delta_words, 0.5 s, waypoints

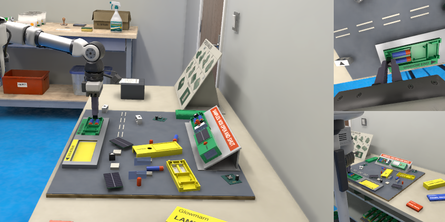R -244 463 1263, 0 100 0, 6 0 -100, 11. Base. Camera 1346, 2 33 94, 100 -5 0

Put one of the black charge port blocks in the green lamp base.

R down 12 tipaway 0 close 2 B500500500
